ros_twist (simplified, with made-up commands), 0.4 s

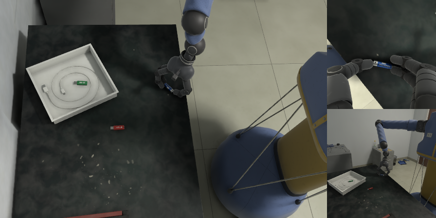R 595 -253 711, 25 17 -95, 77 -63 9, 42, tips 0 -32 161, 15 31 164, -15 35 164. Camera 836 400 1960, -15 -40 -90, -99 10 12

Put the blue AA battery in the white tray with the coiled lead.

twist: {linear: {x: -0.002, y: 0.001, z: 0.084}, angular: {x: 0.00, y: 0.00, z: 0.00}}
gripper: {position: 0.024}
thumb: {thumb_x: 0.000, thumb_y: 0.011, thumb_z: -0.015}
index: {index_x: 0.000, index_y: -0.016, index_z: -0.018}
middle: {middle_x: 0.000, middle_y: -0.016, middle_z: -0.020}
